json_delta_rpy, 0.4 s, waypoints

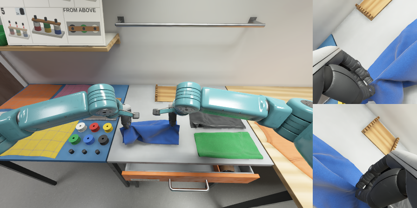R 490 -69 863, -18 0 -98, 98 -1 -18, 0, tips 16 44 122, 21 55 125, 5 54 124. L 477 125 862, -19 0 -98, -98 2 19, 0, tips 16 -42 122, 21 -57 125, 4 -57 124. Base. Head 0 45. Camera 179 0 1292, 71 0 -71, 0 -100 0

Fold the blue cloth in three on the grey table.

{"right": {"position": {"x": 23.5, "y": -0.9, "z": -15.6}, "rotation": {"roll": -0.1, "pitch": 4.8, "yaw": 0.0}, "thumb": {"thumb_x": 1.1, "thumb_y": 9.6, "thumb_z": -3.8}, "index": {"index_x": -1.4, "index_y": -7.8, "index_z": -3.1}, "middle": {"middle_x": 0.1, "middle_y": -1.8, "middle_z": -0.9}}, "left": {"position": {"x": 23.0, "y": -0.6, "z": -16.3}, "rotation": {"roll": 0.0, "pitch": 4.8, "yaw": 0.0}, "thumb": {"thumb_x": 0.2, "thumb_y": -9.5, "thumb_z": -3.7}, "index": {"index_x": -0.8, "index_y": 7.5, "index_z": -2.7}, "middle": {"middle_x": 0.1, "middle_y": 1.9, "middle_z": -0.8}}, "base": {"forward": 0.1, "left": 0.0, "turn_left": 0.0}, "head": {"pan": 0.1, "tilt": 0.0}}
